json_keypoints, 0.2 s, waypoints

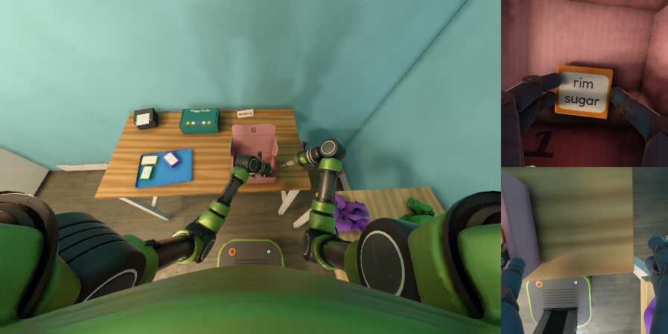R 507 -233 120, 24 1 -97, 3 -100 0, 126, tips 0 -75 145, 12 74 147, -12 74 146. L 518 -54 29, 28 1 -96, 3 -100 0, 53, tips 0 35 145, 12 -32 146, -12 -38 147. Base. Head 0 61. Camera 99 -1 848, 49 0 -87, 0 -100 0
{"right": {"points": [477.9, -234.5, 236.0, 504.5, -160.4, 119.7, 508.8, -306.4, 119.4], "thumb": [0.0, -75.0, 145.3], "index": [11.5, 74.3, 146.5], "middle": [-11.5, 74.4, 146.2]}, "left": {"points": [484.5, -55.4, 144.0, 518.7, -90.4, 28.6, 516.7, -17.8, 28.8], "thumb": [0.0, 34.8, 145.1], "index": [11.5, -32.1, 145.8], "middle": [-11.5, -37.8, 147.0]}, "base": [0.0, 0.0, 0.000], "head": [0.000, 1.060]}

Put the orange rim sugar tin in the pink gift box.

{"right": {"points": [477.9, -234.3, 236.0, 504.5, -160.4, 119.6, 508.8, -306.2, 119.4], "thumb": [0.0, -75.6, 145.7], "index": [11.5, 74.2, 146.6], "middle": [-11.5, 74.3, 146.2]}, "left": {"points": [484.9, -54.7, 138.9, 518.9, -91.4, 23.5, 516.9, -16.0, 23.5], "thumb": [0.0, 36.8, 145.2], "index": [11.5, -34.1, 146.8], "middle": [-11.5, -39.8, 147.0]}, "head": [-0.003, 1.060]}
